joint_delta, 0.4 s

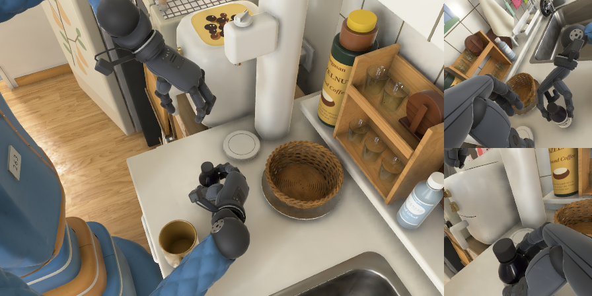R joints 29 36 -20 95 89 -65 12, 501 -159 948, -31 73 -61, 92 39 0, 40, tips 16 17 123, 26 73 124, 6 74 124, -13 42 57. L joints 105 12 -87 97 -106 69 -129, 486 -87 1120, 0 1 -100, -77 63 1, 47, tips 17 -15 124, 26 -78 125, 6 -79 125, -13 -40 67. Torso joints 382. Camera 378 -612 1673, 20 58 -79, 92 -38 -5

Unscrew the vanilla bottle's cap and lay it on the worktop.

R508458449533419535561486t504531492i499484496m500486496r500499500 L406504486441547376216498t500502499i500500500m500500500r500499500
